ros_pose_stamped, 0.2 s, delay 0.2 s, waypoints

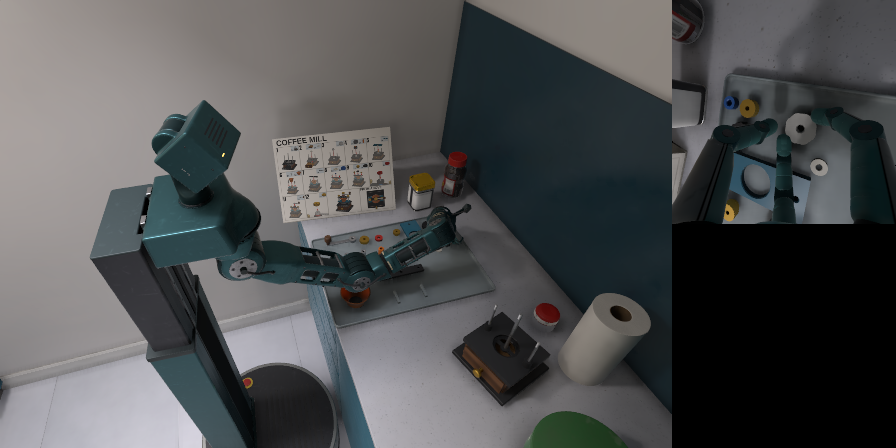R 707 210 26, 31 37 -88, -27 -85 -45, 32, tips 0 -18 153, 39 22 153, -9 5 152. Base. Camera 191 -666 991, 13 72 -68, 98 -21 -4
pose: {position: {x: 0.7073, y: 0.2095, z: 0.0258}, orientation: {x: -0.954, y: 0.169, z: -0.124, w: 0.216}}
gripper: {position: 0.0320}
thumb: {thumb_x: 0.0000, thumb_y: -0.0178, thumb_z: 0.1526}
index: {index_x: 0.0387, index_y: 0.0223, index_z: 0.1526}
middle: {middle_x: -0.0090, middle_y: 0.0052, middle_z: 0.1522}
base: {forward: 0.0000, left: 0.0000, turn_left: 0.000}

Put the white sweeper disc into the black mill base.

pose: {position: {x: 0.7073, y: 0.2103, z: 0.0242}, orientation: {x: -0.954, y: 0.170, z: -0.124, w: 0.214}}
gripper: {position: 0.0291}
thumb: {thumb_x: 0.0000, thumb_y: -0.0179, thumb_z: 0.1526}
index: {index_x: 0.0362, index_y: 0.0205, index_z: 0.1525}
middle: {middle_x: -0.0078, middle_y: 0.0046, middle_z: 0.1514}
base: {forward: -0.0001, left: 0.0000, turn_left: 0.000}
